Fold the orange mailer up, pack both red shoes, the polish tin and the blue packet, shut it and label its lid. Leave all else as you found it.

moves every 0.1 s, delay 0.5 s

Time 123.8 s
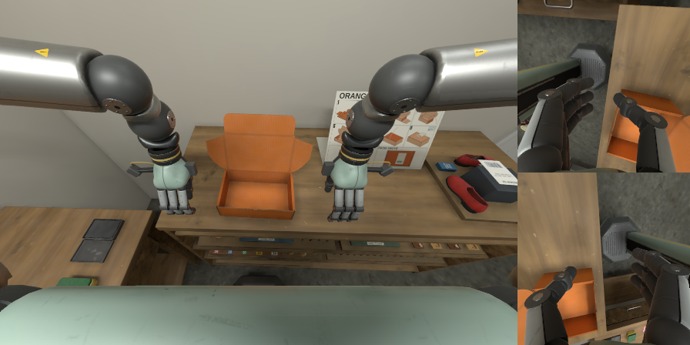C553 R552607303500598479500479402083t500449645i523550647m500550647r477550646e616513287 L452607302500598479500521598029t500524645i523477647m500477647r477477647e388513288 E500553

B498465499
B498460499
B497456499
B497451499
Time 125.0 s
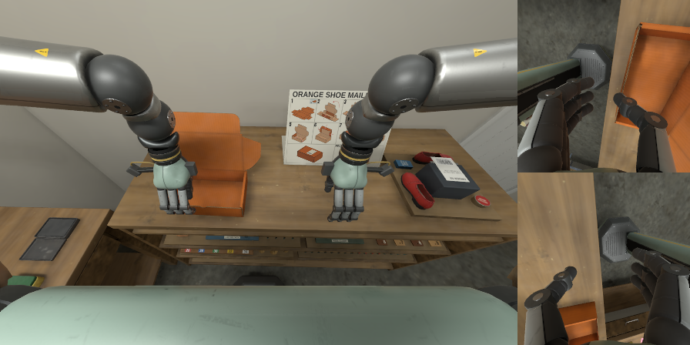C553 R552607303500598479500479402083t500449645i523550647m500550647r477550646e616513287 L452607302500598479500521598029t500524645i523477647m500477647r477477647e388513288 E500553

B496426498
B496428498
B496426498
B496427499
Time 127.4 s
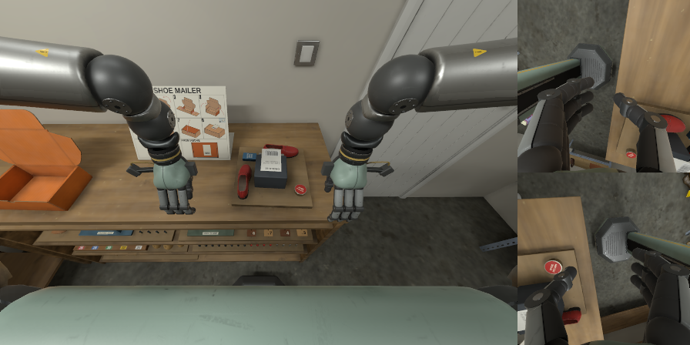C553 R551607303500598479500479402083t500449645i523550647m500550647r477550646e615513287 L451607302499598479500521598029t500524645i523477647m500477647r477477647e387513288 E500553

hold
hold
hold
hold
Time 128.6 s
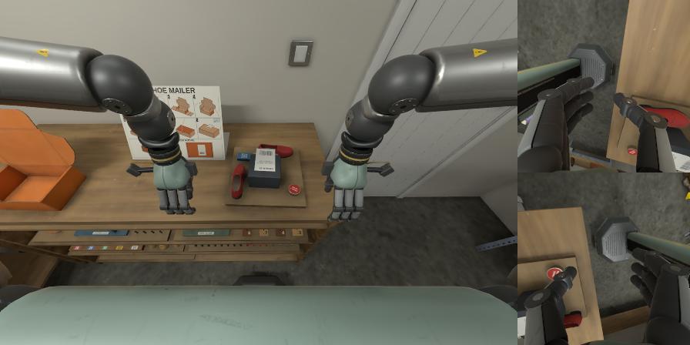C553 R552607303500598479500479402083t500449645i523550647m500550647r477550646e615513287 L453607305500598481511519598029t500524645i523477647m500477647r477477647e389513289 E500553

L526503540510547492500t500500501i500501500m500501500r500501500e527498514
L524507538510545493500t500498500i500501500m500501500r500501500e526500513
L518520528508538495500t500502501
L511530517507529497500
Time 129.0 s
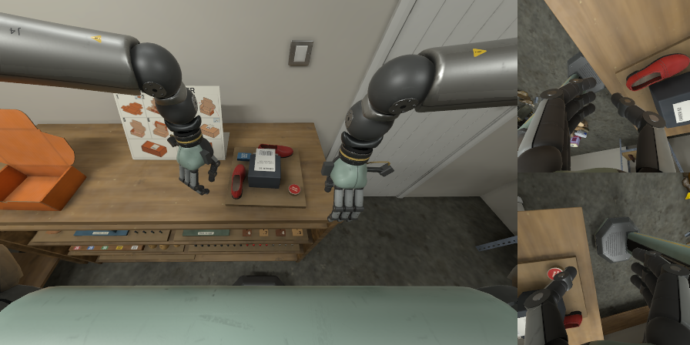C553 R552607303500598479500479402083t500449645i523550647m500550647r477550646e615513287 L465608323504599489572505569023t500521644i523480646m500480646r477480646e400510296 E500553

L505522508505517498500
L500507501
hold
hold
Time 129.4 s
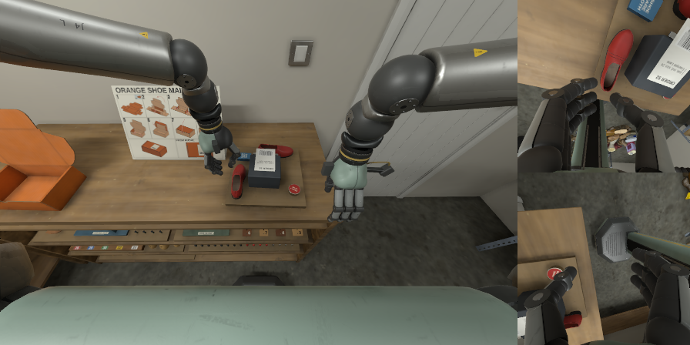C553 R552607303500598479500479402083t500449645i523550647m500550647r477550646e615513287 L475612339509600497599491510019t500518644i523482646m500482646r477482646e411511302 E500553

hold
hold
hold
hold
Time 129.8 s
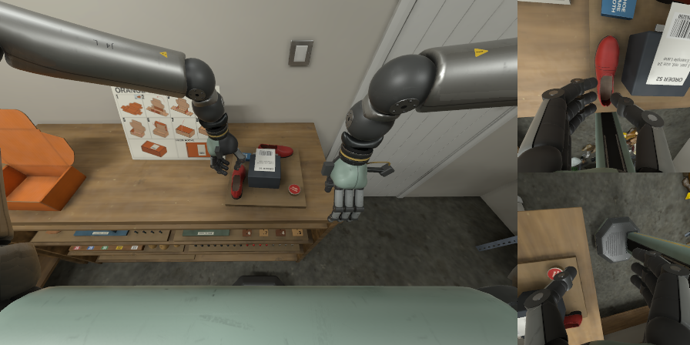C553 R552607303500598479500479402083t500449645i523550647m500550647r477550646e615513286 L477618342511599499599489495019t500519645i523482646m500482646r477482646e412513304 E500553

L499499498
hold
hold
hold
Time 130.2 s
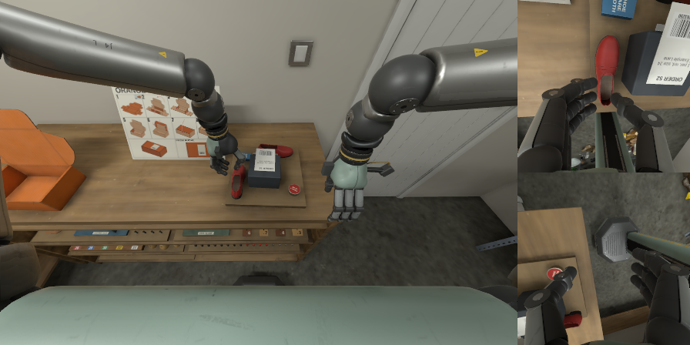C553 R552607303500598479500479402083t500449645i523550647m500550647r477550646e615513287 L477618342511599500599489495019t500519645i523482646m500482646r477482646e412513304 E500553

L499515499
L499530499
L499536499
L499534499
L499526498e500523509
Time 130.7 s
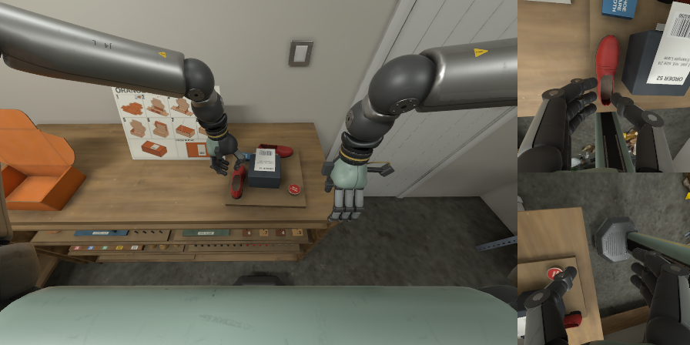C553 R552607303500598479500479402083t500449645i523550647m500550647r477550646e615513287 L476618342511599500599489495019t500519645i523482646m500482646r477482646e412513304 E500553

L500516498e498521507
L500508499
L499504499
Lt500501500
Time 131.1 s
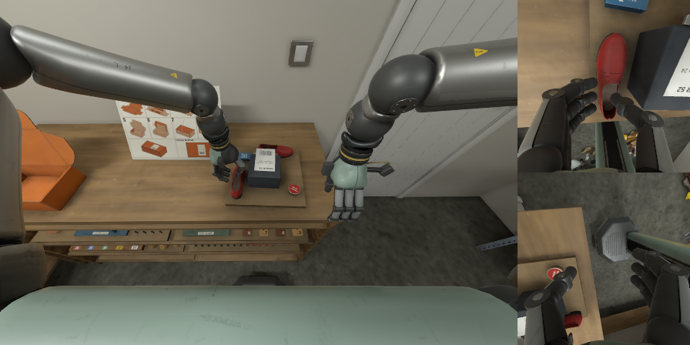C553 R552607303500598479500479402083t500449645i523550647m500550647r477550646e615513286 L476633342510599499599489495019t500519645i523482646m500482646r477482646e413522309 E500553

L500500499
hold
hold
Lt500501501
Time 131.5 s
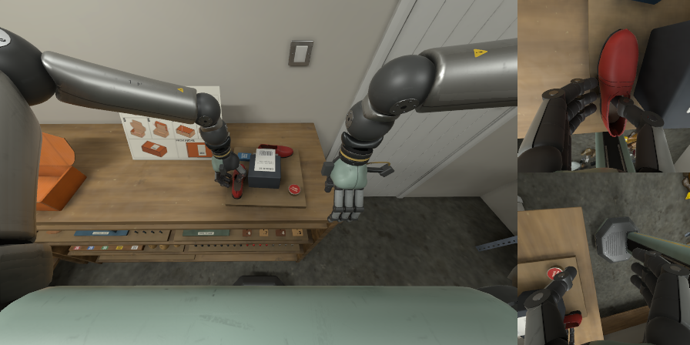C553 R552607303500598479500479402083t500449645i523550647m500550647r477550646e615513287 L476638342511599500599489495019t500519645i523482646m500482646r477482646e412527310 E500553

Rt500504500i500497500m500497500r500496500 Lt500498500i500503500m500502500r500503500
Rt500507500i500493500m500494500r500493500 Lt500496500i500504500m500504500r500504500
Rt500510500i500490500m500490500r500490500 Lt500495500i500504500r500504500
Rt500510500i500488500m500489500r500489500 Lt500496500i500504500m500504500r500504500
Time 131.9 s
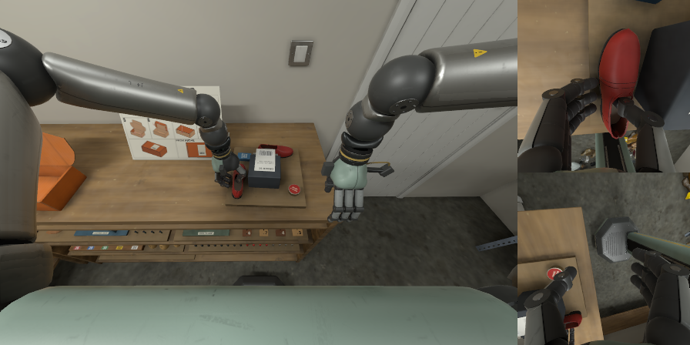C553 R552607303500598479500479402083t500449645i523550647m500550647r477550646e615513287 L476638342511599500599489495020t500519645i523482646m500482646r477482646e412527310 E500553

Ri500488500m500488500r500488500 Lt500496500i500504500m500504500r500504500
Rt500506500i500488500m500488500r500488500 Lt500496500i500504500m500504500r500504500
Rt500507500i500488500m500488500r500488500 Lt500496500i500504500m500504500r500505500
Rt500509500i500488500m500488500r500488500 Lt500496500i500499500m500504500r500505500
Rt500511500i500488500m500488500r500488500 Lt500496500i500499500m500504500r500505500
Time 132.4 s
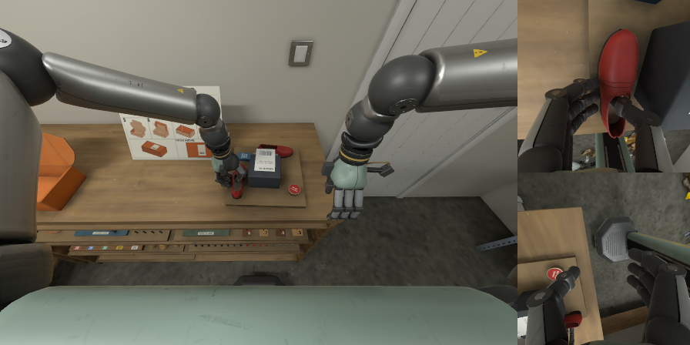C553 R552607303500598479500479402066t500457645i523541647m500541647r477541646e615513287 L476638342511599500599489495011t500515645i523486646m500486646r477486646e412527310 E500553

Rt500512500i500495500m500494500r500495500 Lt500496500m500504500r500505500
Rt500513500i500495500m500494500r500495500 Lt500497498i500503499m500502499r500502499
Rt500504499m500497500 Lt500488493i500508497m500506497r500506496
Rt500510496i500492498m500492498r500492498 Lt500479488i500512495m500510495r500511494
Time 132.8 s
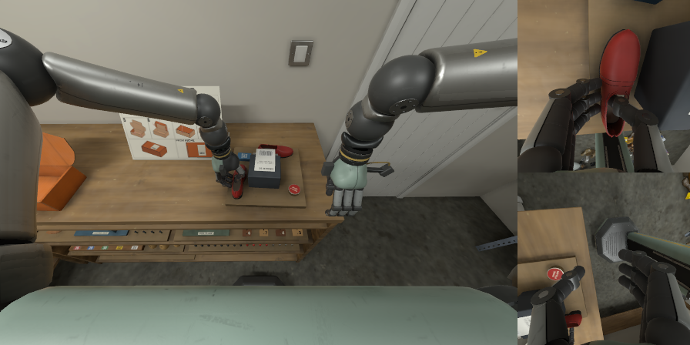C553 R552607303500598479500479402045t500464645i523527647m500527647r477527647e615513287 L476638342511599500599489495003t500511645i523489647m500490646r477491647e412527310 E500553

Rt500503500i500499500m500499500r500499500 Lt500478487i500512495m500512494
Rt500504499i500499499m500498499r500499499 Lr500510495
Rt500508498i500497499m500496499r500497499 Lr500511495
Rt500500501i500501501m500502501r500501501
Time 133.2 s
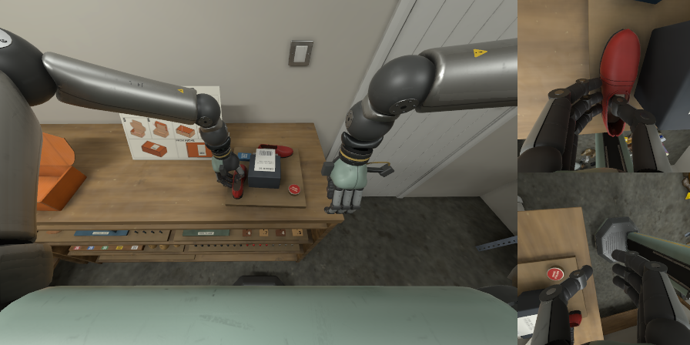C553 R552607303500598479500479402025t500476645i523519647m500519647r477519647e615513287 L476638342511599500599489495000t500509644i523489646m500492646r477494646e412527310 E500553

Rt500502500i500499500m500499500r500499500
Rt500497502i500503501m500503501r500503501
Rm500502500
L500496499
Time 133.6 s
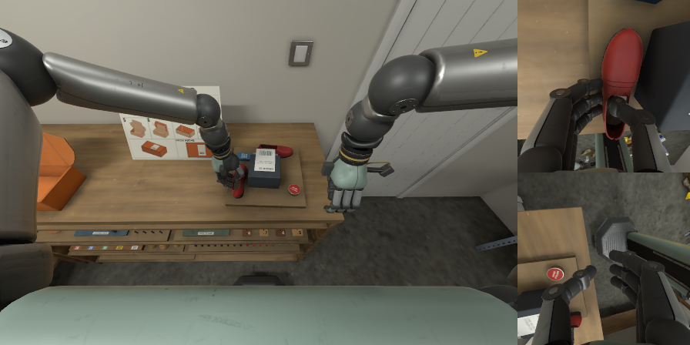C553 R552607303500598479500479402016t500481644i523516646m500516646r477516646e615513287 L476638342511599500599489495000t500507643i523491646m500493645r477495645e412527310 E500553

L500490499
R495499509501511498500 L500475499
R487499528504531494500 L500454499
R482500542505545491500 L496442495499505500500
R480500545505548492500e472499522 L489443487496512500500
R479500545506548493500e469492517 L481455475494519500500
